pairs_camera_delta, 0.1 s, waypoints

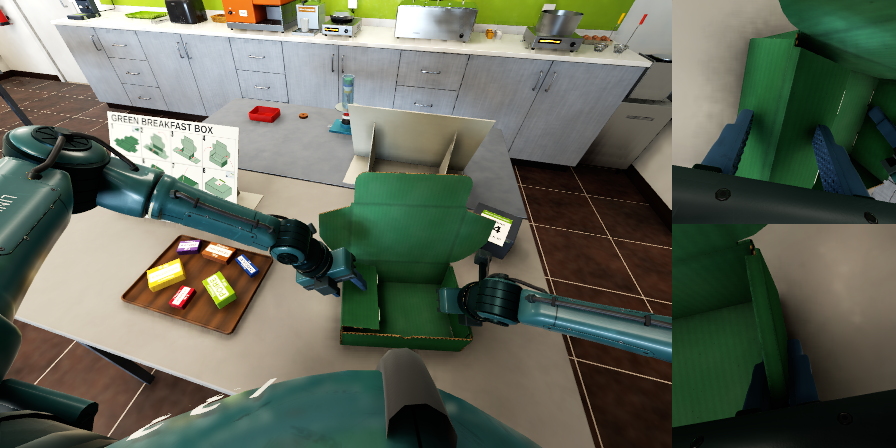R 263 178 635, 3 28 96, 100 3 -4, 9. L 28 140 606, 50 53 69, 87 -32 -39, 55. Base. Head 12 45. Camera 602, 0 -71 -71

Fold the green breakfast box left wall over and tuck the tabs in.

R: position x=+2 y=+6 z=+6 rotation rx=+0.9 ry=-0.1 rz=-0.4 grip=-9 | L: position x=+3 y=+8 z=+12 rotation rx=+2.3 ry=-8.2 rz=+7.3 grip=-1 | base forward=-1 left=+0 turn_left=+0.0 | head pan=-0.1 tilt=-0.1
